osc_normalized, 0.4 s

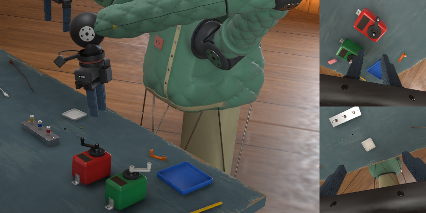R 639 57 1118, 0 0 -100, 0 -100 0, 110. L 715 434 1000, -9 14 -99, -85 -52 0, 32. Camera 1375 1497 1599, -57 -70 -42, -80 60 8

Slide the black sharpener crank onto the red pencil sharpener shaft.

done
